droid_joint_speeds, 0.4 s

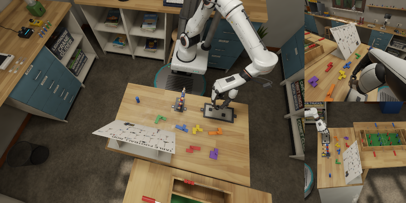R joints -43 10 101 -75 94 119, 577 226 190, 46 5 -89, 15 -99 3, 8, tips 22 45 177, 22 86 178, 9 64 89, -14 61 79, -31 60 72. Torso joints 386. Base. Camera 947 -27 958, -38 -15 -91, -23 97 -6

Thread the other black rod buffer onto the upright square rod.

[0.17, -0.49, 0.22, -0.08, 0.19, -0.26, 1.00, 0.000, 0.000, 0.000, 0.000, 0.000, 0.000, 0.000, 0.000, 0.000, 0.000, 0.000, 0.000, 0.000, 0.000, 0.000, 0.000, 0.000, 0.000, 0.000]
